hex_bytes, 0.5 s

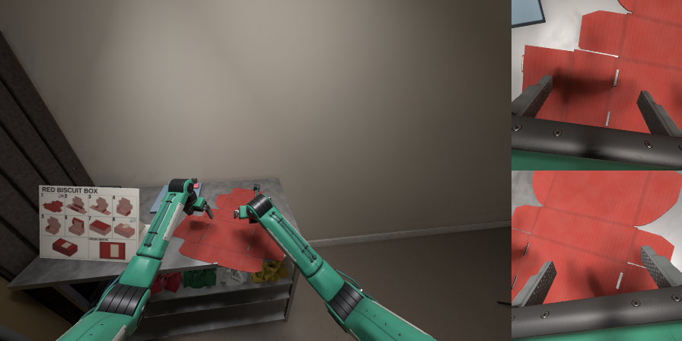R -34 583 557, -23 79 57, 97 12 22, 110. L -266 608 586, 12 96 25, 97 -6 -24, 110. Base. Camera 1542, 0 52 85, 100 0 0

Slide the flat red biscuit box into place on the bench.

6489A67835EA544B79000800800800800800800000800800800
